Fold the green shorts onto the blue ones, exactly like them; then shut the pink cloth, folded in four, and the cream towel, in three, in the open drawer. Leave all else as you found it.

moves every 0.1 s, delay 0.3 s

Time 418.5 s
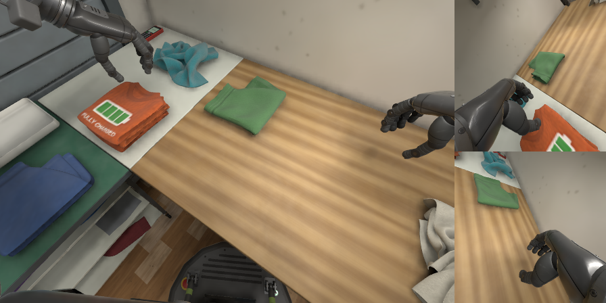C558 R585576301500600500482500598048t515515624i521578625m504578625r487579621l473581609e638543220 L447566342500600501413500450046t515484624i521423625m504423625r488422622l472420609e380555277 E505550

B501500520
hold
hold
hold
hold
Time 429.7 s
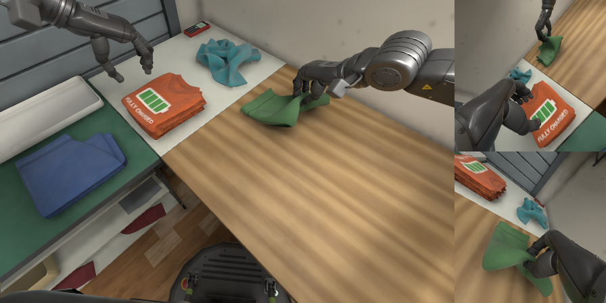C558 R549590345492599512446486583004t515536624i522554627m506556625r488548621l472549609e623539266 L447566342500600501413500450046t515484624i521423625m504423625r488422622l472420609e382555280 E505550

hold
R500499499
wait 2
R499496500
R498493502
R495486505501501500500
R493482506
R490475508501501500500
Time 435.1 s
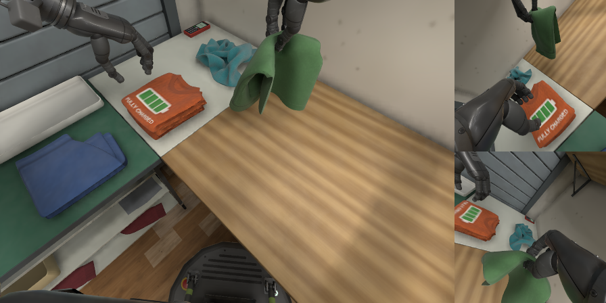C558 R524549341493599514455484588004t515536624i522554627m506556625r488548621l472549609e608516275 L447566342500600501413500450046t515484624i521423625m504423625r488422622l472420609e382555280 E505550

hold
hold
B500501502
B498505509
B496511522
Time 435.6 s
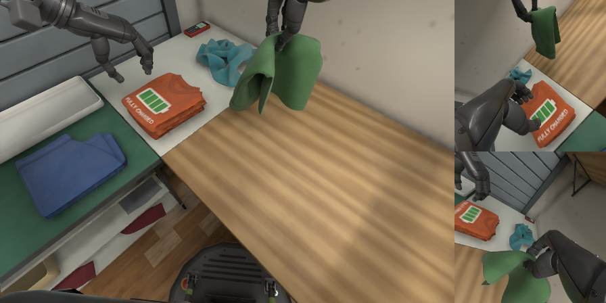C558 R524549341493599514455484588004t515536624i522554627m506556625r488548621l472549609e608516275 L447566342500600501413500450046t515484624i521423625m504423625r488422622l472420609e382555280 E505550

B493518538
B490524551
B488530562
B486534570
B485536576
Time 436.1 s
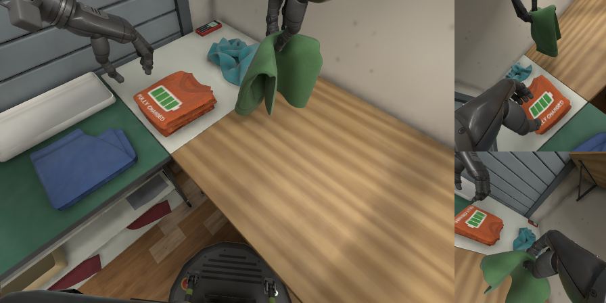C558 R524549341492599514455484588004t515536624i522554627m506556625r488548621l472549609e604515277 L447566342499600500413500450046t515484624i521423625m504423625r488422622l472420609e378555276 E505550

B484536577
B484537578
B485535574
B486532567
B488527557
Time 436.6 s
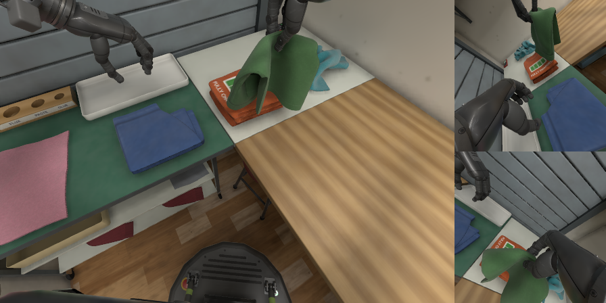C558 R524549341493599514455484588004t516536624i522555627m506556625r488547620l472549609e608515275 L447566342500600501413500450046t515484624i521423625m504423625r488422622l472420609e382555279 E505550

B491522545
B495515531
B497508517
hold
hold
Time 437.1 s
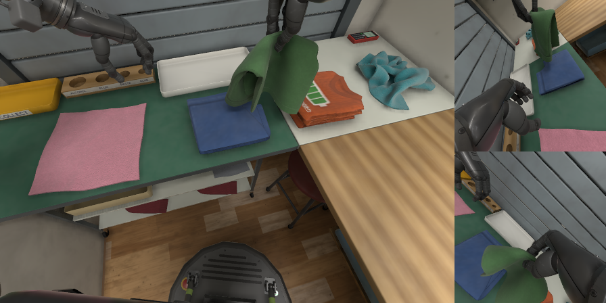C558 R525549341493599514455484588004t517536624i522555627m506556625r488547620l472549609e610516275 L448566342500600501413501450046t515484624i521423625m504423625r488422622l472420609e383555280 E505550

hold
hold
hold
hold
hold
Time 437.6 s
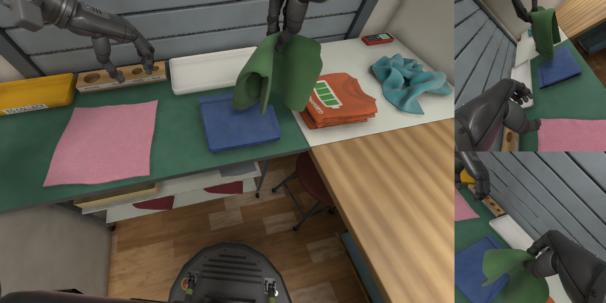C558 R524549341493599514455484588004t517536624i522555627m506556625r488547620l472549609e608516275 L447566342500600501413500450046t515484624i521423625m504423625r488422622l472420609e382555280 E505550

hold
hold
hold
hold
hold
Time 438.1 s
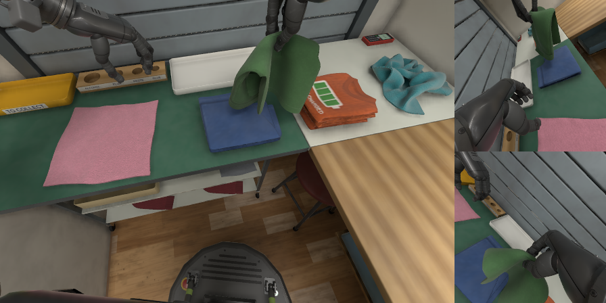C558 R524549341493599514455484588004t517536624i522555627m506556625r488547620l472549609e608516275 L447566342500600501413500450046t515484624i521423625m504423625r488422622l472420609e382555280 E505550

hold
hold
hold
hold
hold
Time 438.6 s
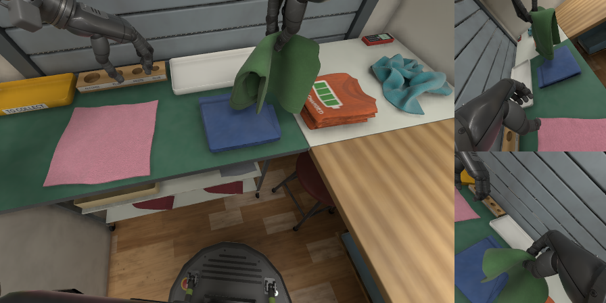C558 R524549341493599514455484588004t517536624i522555627m506556625r488547620l472549609e608516275 L447566342500600501413500450046t515484624i521423625m504423625r488422622l472420609e382555280 E505550

hold
hold
hold
hold
hold
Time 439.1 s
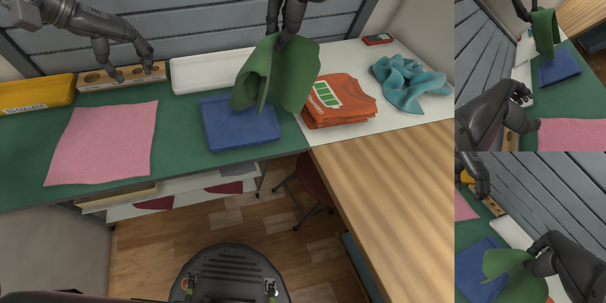C558 R524549341493599514455484588004t517536624i522555627m506556625r488547620l472549609e608516275 L447566342500600501413500450046t515484624i521423625m504423625r488422622l472420609e382555280 E505550

hold
hold
hold
hold
hold
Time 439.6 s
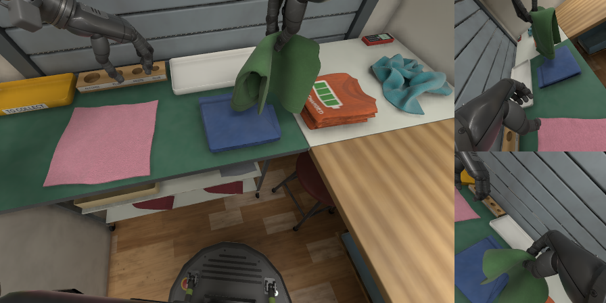C558 R524549341493599514455484588004t517536624i522555627m506556625r488547620l472549609e608516275 L447566342500600501413500450046t515484624i521423625m504423625r488422622l472420609e382555280 E505550

hold
hold
R499498500501501500500
R498499501502502501500
R495499503503504501500
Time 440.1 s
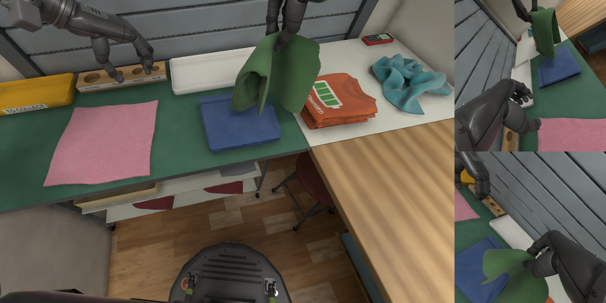C558 R524549341493599514455484588004t517536624i522555627m506556625r488547620l472549609e608516275 L447566342500600501413500450046t515484624i521423625m504423625r488422622l472420609e382555280 E505550

R493499505505505502500
R490499507507507503500
R488500508509508503500
R488501509509509503500
R488501508509510503500
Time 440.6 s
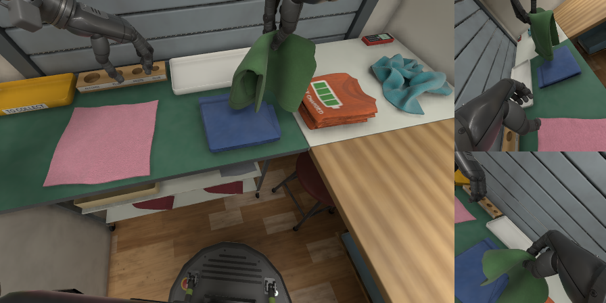C558 R522549343492598519460479589004t517536624i522555627m506556625r488547620l472549609e606515277 L447566342500600501413500450046t515484624i521423625m504423625r488422622l472420609e382555280 E505550

R489501508509510504500
R489501507509510503500
R489502506510509503500
R489503505511509502500
R490505504512509502500
